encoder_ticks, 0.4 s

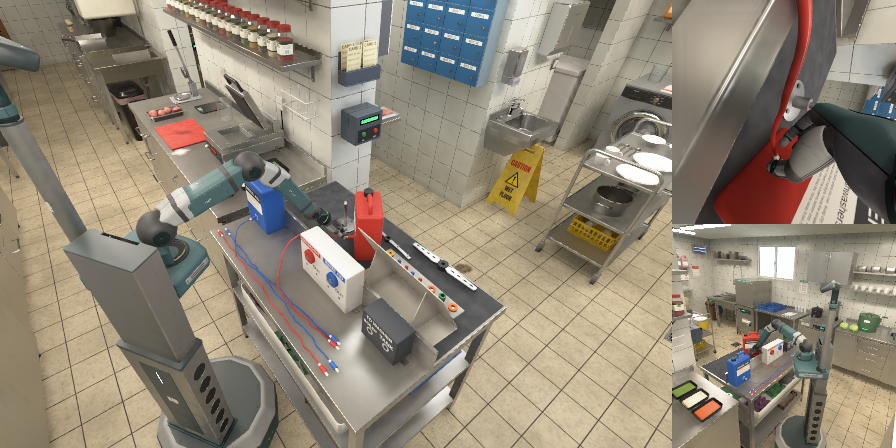R joints 36 64 83 -13 -74, 605 -429 68, 3 -74 -68, 92 29 -27, 15, tips 15 26 124, 15 68 125, 6 44 74. Torso joints 812. Base. Camera -549 -802 1138, 72 26 -64, 34 -94 1
2456,2778,2995,1905,1200,15,15,26,124,15,68,125,6,44,74,812,0,0,2048

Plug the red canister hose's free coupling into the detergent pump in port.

2446,2724,3047,1907,1203,15,15,26,124,15,68,125,6,44,74,812,0,0,2048
